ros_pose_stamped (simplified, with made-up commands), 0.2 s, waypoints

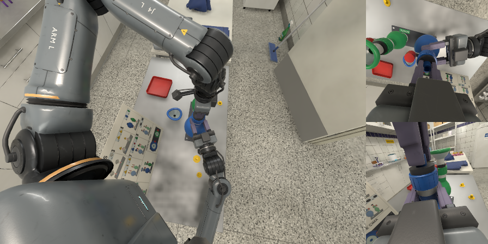R 406 183 953, 43 90 0, 90 -43 0, 47. L 406 182 1030, 0 0 -100, -73 -68 0, 20. Base. Head 49 67. Camera 198 44 1507, 25 29 -92, 76 -65 0
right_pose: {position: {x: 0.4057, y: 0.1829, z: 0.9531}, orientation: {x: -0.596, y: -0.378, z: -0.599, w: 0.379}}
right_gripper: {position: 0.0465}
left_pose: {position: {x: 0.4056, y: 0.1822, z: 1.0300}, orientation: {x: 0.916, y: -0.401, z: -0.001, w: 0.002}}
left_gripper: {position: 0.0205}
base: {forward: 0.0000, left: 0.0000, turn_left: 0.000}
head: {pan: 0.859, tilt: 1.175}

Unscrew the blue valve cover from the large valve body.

right_pose: {position: {x: 0.4059, y: 0.1828, z: 0.9531}, orientation: {x: -0.597, y: -0.378, z: -0.599, w: 0.378}}
right_gripper: {position: 0.0365}
left_pose: {position: {x: 0.4049, y: 0.1829, z: 1.0300}, orientation: {x: 0.962, y: -0.273, z: 0.000, w: 0.002}}
left_gripper: {position: 0.0355}
base: {forward: -0.0001, left: 0.0001, turn_left: 0.000}
head: {pan: 0.857, tilt: 1.175}
